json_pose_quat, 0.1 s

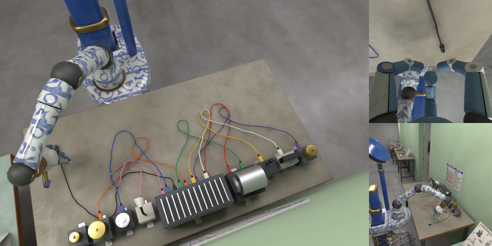R 409 -263 93, -53 14 -84, -63 -73 27, 28, tips 0 -23 133, 20 11 133, 18 -10 95. Base. Camera 857 83 1086, -37 15 -92, 34 94 2
{"arm": {"position": [0.409, -0.263, 0.093], "rotation": [0.039, 0.887, -0.365, -0.280], "gripper": 0.028, "thumb": [0.000, -0.023, 0.133], "index": [0.020, 0.011, 0.133], "middle": [0.018, -0.010, 0.095]}, "base": [0.000, 0.000, 0.000]}

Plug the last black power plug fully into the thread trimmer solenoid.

{"arm": {"position": [0.401, -0.267, 0.084], "rotation": [0.049, 0.899, -0.334, -0.279], "index": [0.021, 0.012, 0.132], "middle": [0.017, -0.010, 0.095]}}
